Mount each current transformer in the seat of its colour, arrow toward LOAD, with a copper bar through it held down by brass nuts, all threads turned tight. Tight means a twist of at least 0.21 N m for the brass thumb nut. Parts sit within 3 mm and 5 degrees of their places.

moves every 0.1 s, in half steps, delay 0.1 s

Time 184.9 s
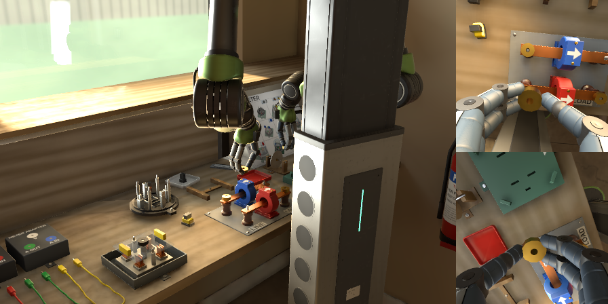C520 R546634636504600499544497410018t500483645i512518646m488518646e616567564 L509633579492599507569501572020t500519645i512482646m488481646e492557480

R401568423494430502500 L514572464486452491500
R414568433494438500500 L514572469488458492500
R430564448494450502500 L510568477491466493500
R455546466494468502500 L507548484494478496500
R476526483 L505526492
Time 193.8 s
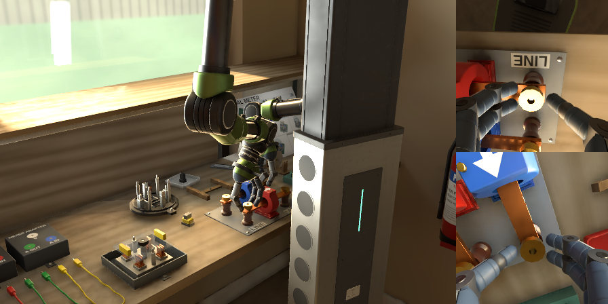C520 R528659621496600505444494582035t500473645i512525647m488525646e588572588 L511659571504600504431506428034t500526645i512475646m488475646e488569509

R503498501499348498500 L505498496498348501500
R502498499499348498500 L505498496498348501500
R502498499501348497500 L506498498500348500500
R503498501501348497500 L504498499500348500500
R503498501501346497500 L504500500500346500500
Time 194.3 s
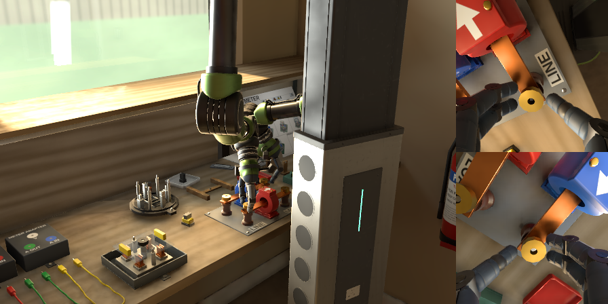C520 R528659621494600500400494495035t500473645i512525647m488525646e588572587 L512659572498600505526506404034t500526645i512475646m488475646e493569507

R503498501501346497500 L504500499500346500500
R501498502501346497500 L504500500499346498500
R500498500502348499500 L503498501499348498500
R500498500502348499500 L501498502502348499500
R500498500500348500500 L501498502502348499500
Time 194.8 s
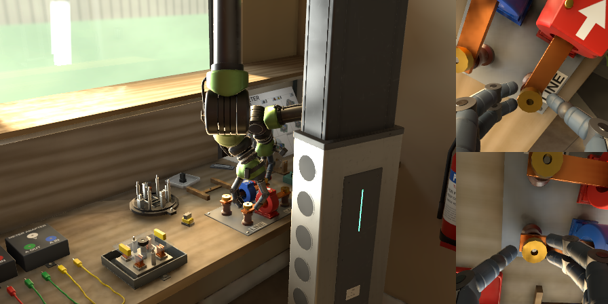C520 R528659622498600495454494412035t500473645i512525647m488525646e597572583 L512659572494600501596506473035t500526645i512475646m488475646e497566498

R499498498500348500500 L500498500502348499500
R497498499501360502500 L500498500502360499500
R498498501501380504500 L500498500502382499500
R498498501501402504500 L501498502504402500500
R498500501501414504500 L500498504504414500500
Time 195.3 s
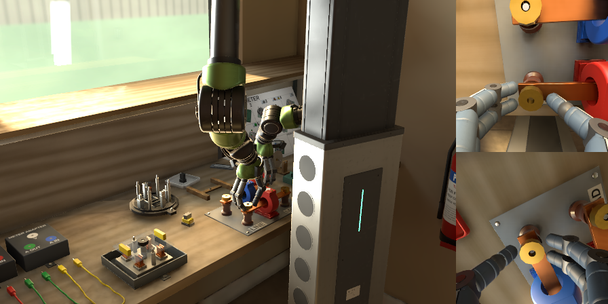C520 R528658621504600494547493412035t500473645i512525647m488525646e608571578 L512659572495600495576507565035t500526645i512475646m488475646e493561488

R499500503503434501500 L501498504504434499500
R499500503503458501500
L503500503502480499500
L503500501
hold
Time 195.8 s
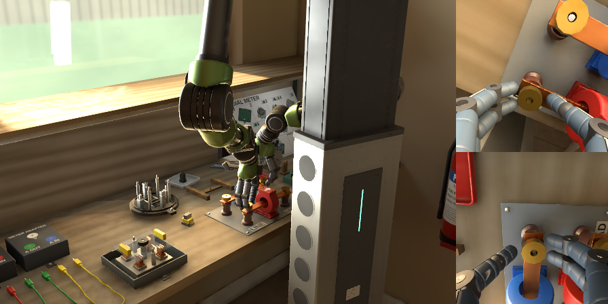C520 R527658622505600497579495439035t500473645i512525647m488525646e610570576 L512658572498600495544505590034t500526645i512475646m488475646e486560487

hold
hold
Ri500499500 Li500501500
Rt500504500i500495500m500495500 L500500500500502500500t500496500i500505500m500504500
R502500499500502500500
Rt500504500i500495500 Lt500496500i500505500m500504500
